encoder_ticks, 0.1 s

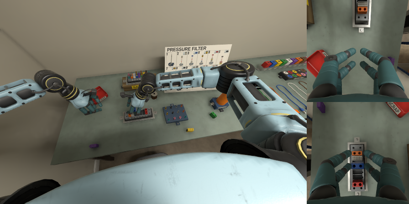R joints 77 27 -98 103 -99 51 -103, 414 58 100, 1 48 -88, 100 -3 0, 27, tips 19 -22 131, 19 22 131, -19 23 131, -19 -23 131. L joints 96 68 -108 113 -82 67 -138, 429 233 141, 0 -25 -97, -100 2 0, 9, tips 19 13 131, 19 -12 131, -19 -13 131, -19 13 131. Torso joints 792. Base. Head -11 58. Camera 121 -12 617, 51 -10 -85, -19 -98 0
2925,2351,933,3216,926,2632,882,27,19,-22,131,19,22,131,-19,23,131,-19,-23,131,3135,2819,820,3339,1111,2814,473,9,19,13,131,19,-12,131,-19,-13,131,-19,13,131,792,0,0,2048,1924,2711

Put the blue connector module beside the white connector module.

2904,2388,925,3254,872,2571,879,27,19,-23,131,19,23,130,-19,-2,121,-19,3,121,3135,2819,820,3340,1110,2814,474,9,19,13,131,19,-12,131,-19,-13,131,-19,13,131,792,0,0,2048,1924,2710
